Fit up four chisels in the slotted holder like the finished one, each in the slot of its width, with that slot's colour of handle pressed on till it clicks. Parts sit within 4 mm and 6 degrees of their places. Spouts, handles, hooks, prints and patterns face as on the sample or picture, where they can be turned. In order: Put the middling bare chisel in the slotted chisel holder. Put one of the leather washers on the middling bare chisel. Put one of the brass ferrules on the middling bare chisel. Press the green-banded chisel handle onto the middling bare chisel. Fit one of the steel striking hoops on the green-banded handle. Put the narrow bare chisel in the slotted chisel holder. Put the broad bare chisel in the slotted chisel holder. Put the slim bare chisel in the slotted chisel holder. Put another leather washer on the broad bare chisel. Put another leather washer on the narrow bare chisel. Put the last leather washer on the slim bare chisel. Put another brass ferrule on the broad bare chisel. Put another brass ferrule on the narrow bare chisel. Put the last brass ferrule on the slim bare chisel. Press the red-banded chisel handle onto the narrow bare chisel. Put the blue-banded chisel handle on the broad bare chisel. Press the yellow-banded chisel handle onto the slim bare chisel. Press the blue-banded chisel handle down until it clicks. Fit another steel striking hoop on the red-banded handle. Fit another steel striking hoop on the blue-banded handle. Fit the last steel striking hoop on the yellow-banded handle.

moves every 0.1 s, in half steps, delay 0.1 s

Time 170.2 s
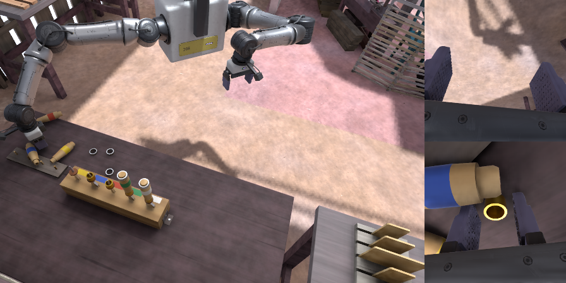C552 R327742426500600500435500576041e349656494 L535678465500600500411500455094e600642513

hold
hold
R500498500500500500460
hold
R500500500
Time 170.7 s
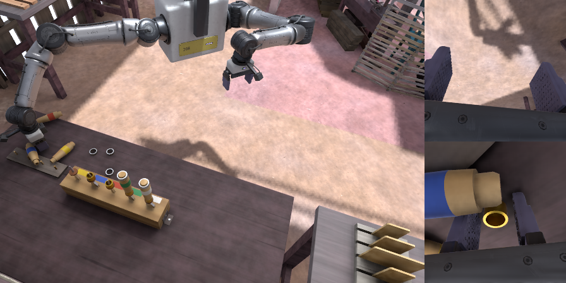C552 R327744426500600500435500576041e349656493 L535678465500600500411500455094e600642513

hold
hold
hold
hold
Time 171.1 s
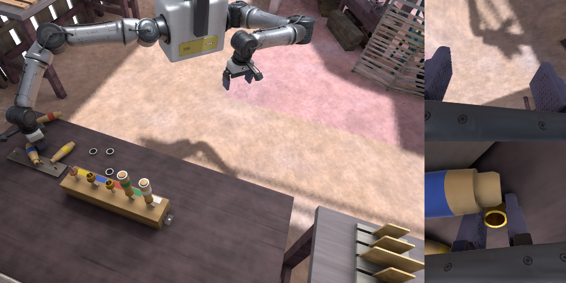C552 R327744426500600500435500576025e349656493 L535678465500600500411500455094e600642513

hold
R502486498
R505470495
R517456484500498500500
R533454471500494500500
R558448450500492500500
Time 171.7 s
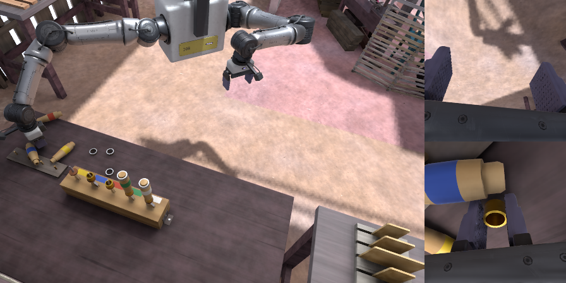C552 R330737424500600500434500575025e349654494 L535678465500600500411500455094e600642513

R575442437500490500500
R586438426500490500500
R589436423500490500500
R591436423500488500500
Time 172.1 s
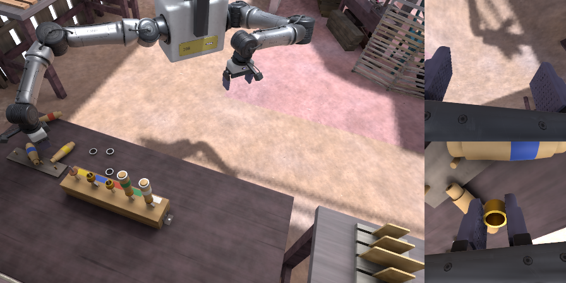C552 R345725411500600500429500571025e351658488 L535678465500600500411500455094e600642513

R589436423500488498500
R589438423500488498500
R591436423500490500500e551548421
R591436423500490500500e562532415
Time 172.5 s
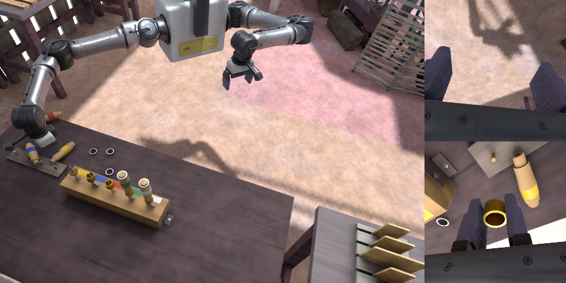C552 R363712396501600500424500565025e359668475 L535678465500600500411500455094e600642513

R589436423500488500500e575520410
R582440428500488500500e580514415
R574450439500490500500e576504427
R556474454500494500500
